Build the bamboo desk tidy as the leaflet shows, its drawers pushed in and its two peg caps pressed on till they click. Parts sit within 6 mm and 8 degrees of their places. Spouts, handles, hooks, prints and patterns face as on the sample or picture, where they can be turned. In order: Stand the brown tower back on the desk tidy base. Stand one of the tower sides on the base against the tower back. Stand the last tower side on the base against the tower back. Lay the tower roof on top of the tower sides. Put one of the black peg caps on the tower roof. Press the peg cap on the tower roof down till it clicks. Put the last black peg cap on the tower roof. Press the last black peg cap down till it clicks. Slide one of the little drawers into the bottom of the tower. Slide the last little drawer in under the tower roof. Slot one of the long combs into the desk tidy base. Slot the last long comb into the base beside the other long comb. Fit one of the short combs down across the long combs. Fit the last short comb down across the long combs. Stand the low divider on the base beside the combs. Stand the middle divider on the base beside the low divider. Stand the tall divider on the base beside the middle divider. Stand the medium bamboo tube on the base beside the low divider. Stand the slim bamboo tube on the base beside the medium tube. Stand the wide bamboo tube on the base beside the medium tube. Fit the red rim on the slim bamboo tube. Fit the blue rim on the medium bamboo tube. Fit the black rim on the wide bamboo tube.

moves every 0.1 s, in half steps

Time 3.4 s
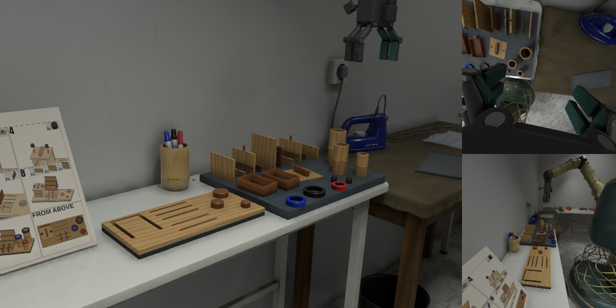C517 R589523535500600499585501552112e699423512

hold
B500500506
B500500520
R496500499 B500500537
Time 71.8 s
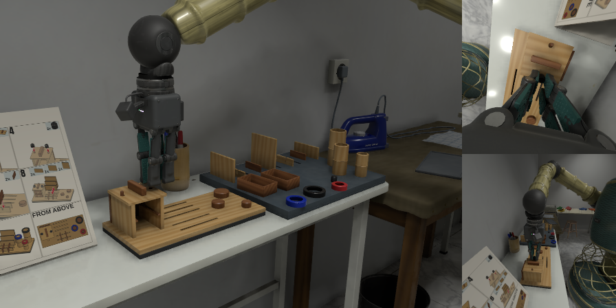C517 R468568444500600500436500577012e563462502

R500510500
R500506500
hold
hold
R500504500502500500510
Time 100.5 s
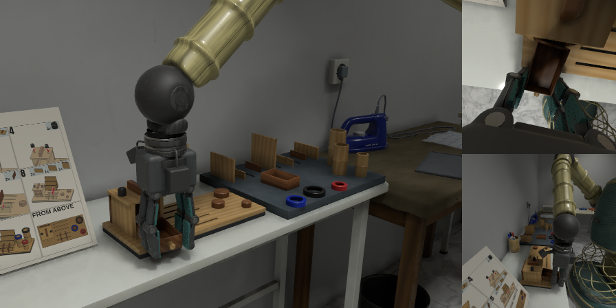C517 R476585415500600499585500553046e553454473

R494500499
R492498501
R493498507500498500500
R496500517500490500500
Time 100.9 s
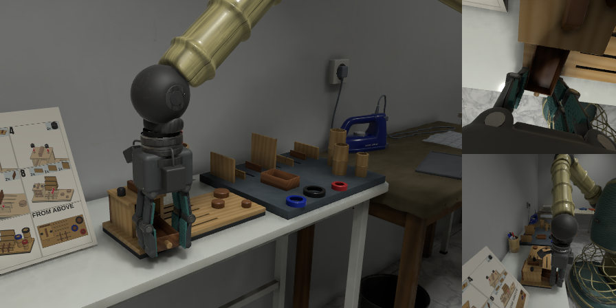C517 R475584416500600500584500554046e552455473

R497500523500482500500
R494500525500482500500
R490500526500486500500
R486500524500492500500e501516522
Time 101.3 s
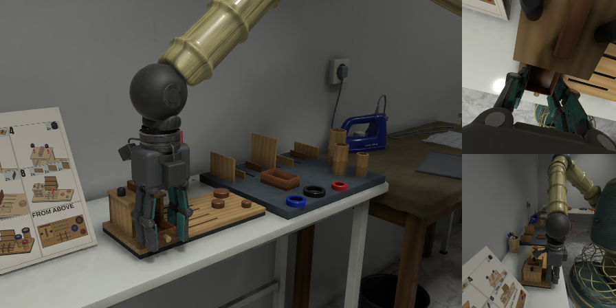C517 R473585422500600499577500563046e553457478

R483500523e499516518
R485500519
R490500512
R497500505
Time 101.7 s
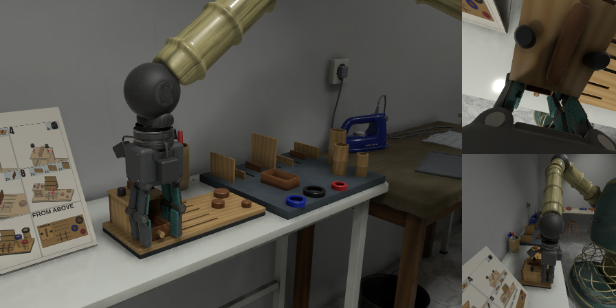C517 R470585425500600499577500564046e553459481

hold
R500500500
R500500500
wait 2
R500500500500500500511
hold
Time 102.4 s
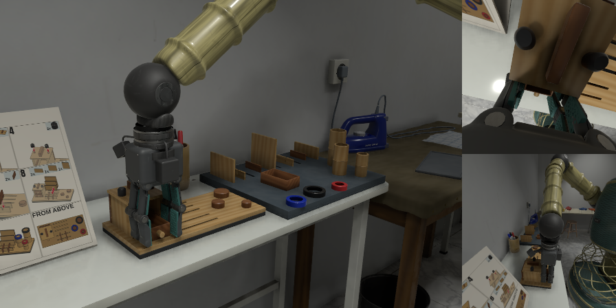C517 R470585426500600499577500564047e553459481

hold
hold
hold
hold
R509498491
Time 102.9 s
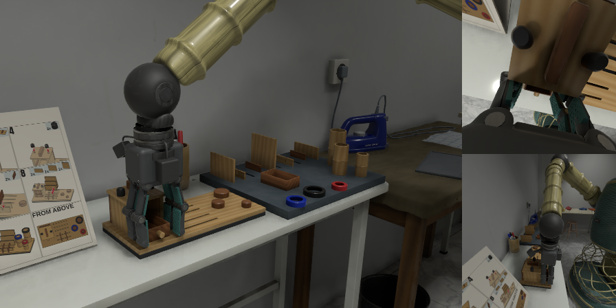C517 R470585426500600499577500564057e553459481

R519498477
R533500463e502484484
R542500455e503482481
R544500469
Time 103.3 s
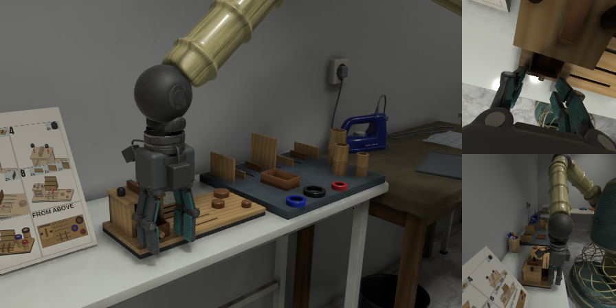C517 R475585420500600499577500564057e553456477

R541498490
R535498515
R527500532
R508500537e511502531
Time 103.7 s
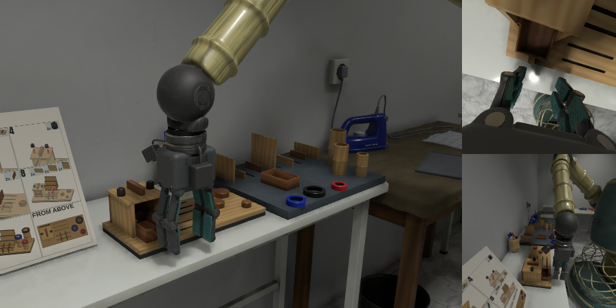C517 R484585420500600500577500563057e557451479

R487500534e504514528
R476500530e499516520
R478500526
R483498521
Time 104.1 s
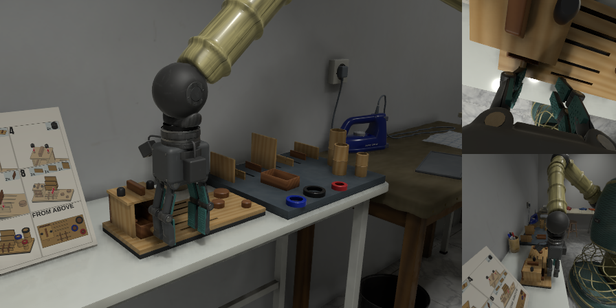C517 R481585426500600499577500564057e557454484

R488500514
hold
hold
hold
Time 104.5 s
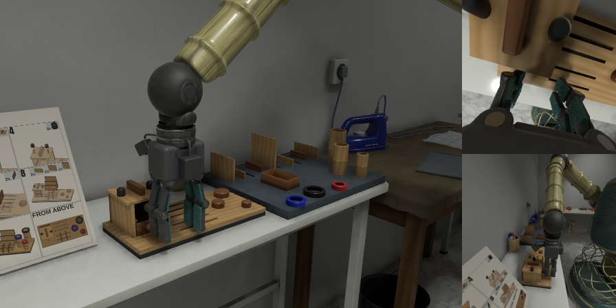C517 R479585429500600499577500564057e557455484

R497500505
R495500507
hold
hold
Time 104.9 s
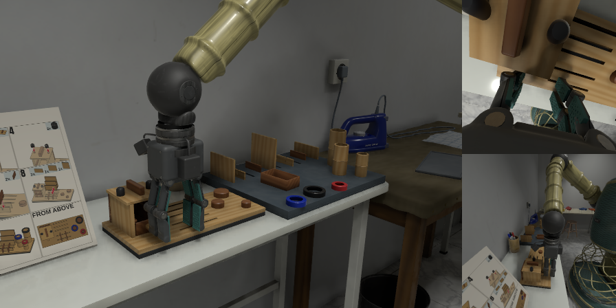C517 R478585429500600499577500564057e557455485

R498500502
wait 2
R505492495
R510482488
R510468488e512482500
R508458497500496500500
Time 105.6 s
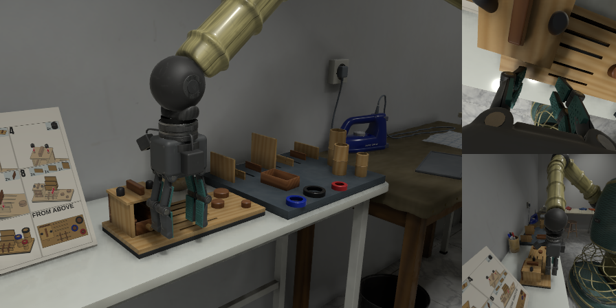C517 R480581428500600499577500564057e559452484

R510460515500480500500
R519472530500462500500
R526486540500446498500e528512563
R530494548500438498500e529520570
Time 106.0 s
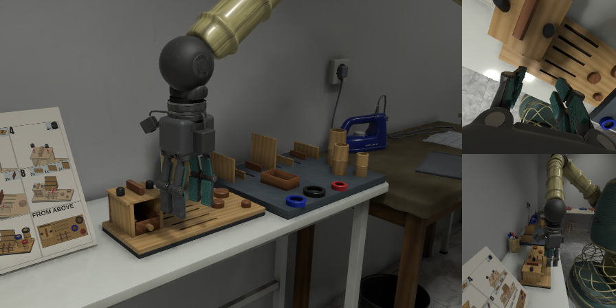C517 R484575433500600500558500581057e564451493

R530498552500434500500e533520570
R530498550500434500500e534522566
R532500550502434500500e534522564
R530500552502434500500e536522561
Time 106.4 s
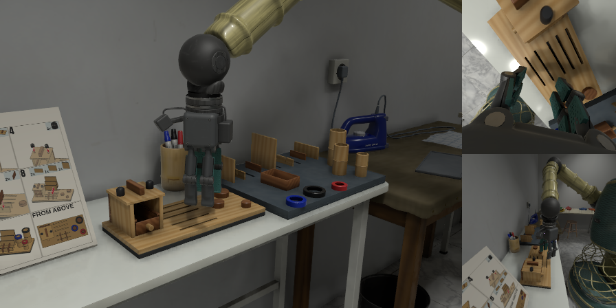C517 R490574444500600500512500599057e572455508

R532500552500434500500e537522559
R530500552500436500500e539524557
R530500550500436498500e541524556
R530502550502434498500e540524553
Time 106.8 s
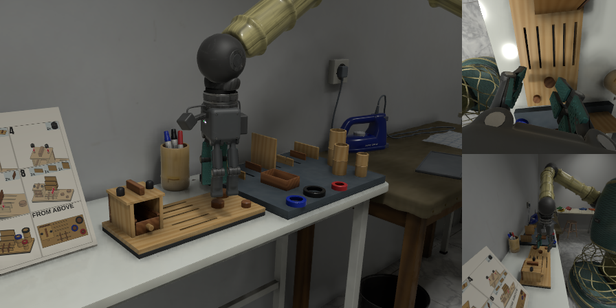C517 R497575455500600500464500593057e581460521

R532500550502434500500e544520550
R532498550500434500500e546522550
R532500552500434500500e548522547
R530500552500434500500e547522545
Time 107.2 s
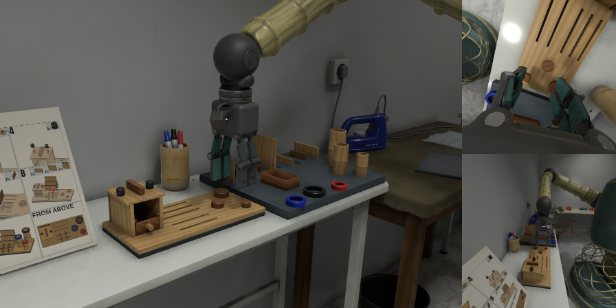C517 R504575467500600500424500565057e591465532

R530500550500434498500e547522543
R532500550502436498500e546522539
R530502550502436500500e548522537
R530500550500434500500e550520535
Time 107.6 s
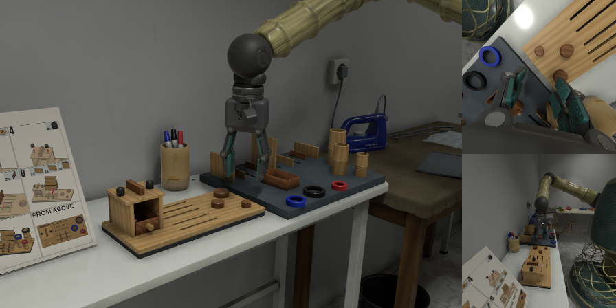C517 R511575478500600500402500521057e602470541

R532498550500434500500e552520535
R530498552500434500500e552522533
R530500550502434498500e551520531
R532502550502434498500e551520529
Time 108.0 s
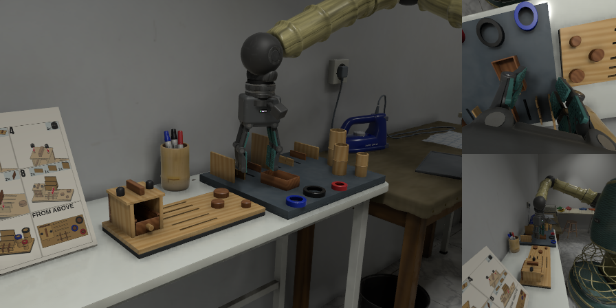C517 R518575489500600500404500472057e613474548

R530500550500436500500e553518526
R529500546500440500500e548516523
R522500535502454500500e535512515
R514500522502470500500e522508509
